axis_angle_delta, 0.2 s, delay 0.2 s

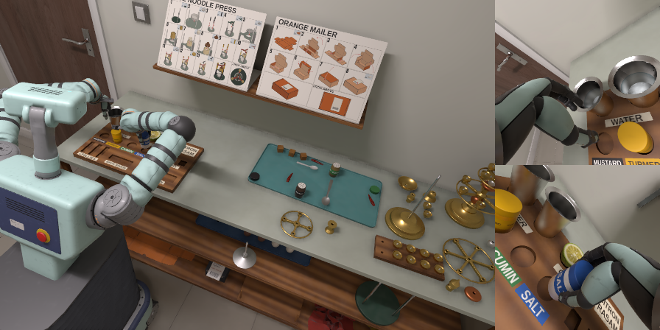R 568 2 92, 0 0 -100, 99 17 0, 32, tips 13 14 104, 18 60 105, 3 59 106. L 593 200 152, 1 -4 -100, -89 -46 1, 45, tips 13 -8 105, 17 -65 105, 3 -66 105. Base. Camera -332 -722 1056, 69 18 -70, 34 -93 9

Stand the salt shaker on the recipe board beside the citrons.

right position: -0.1 0.1 0.1; rotation: 0.69 -0.70 0.19 0.1; gripper: 1.7; thumb: 0.1 1.6 -0.3; index: 0.0 -1.0 -0.2; middle: 0.0 -0.6 -0.2
left position: 0.8 0.0 0.1; rotation: 0.97 0.22 -0.06 2.5; gripper: 3.6; thumb: 0.0 -0.9 0.0; index: 0.0 0.4 0.0; middle: 0.0 0.3 0.0
base: 0.0 0.0 0.0
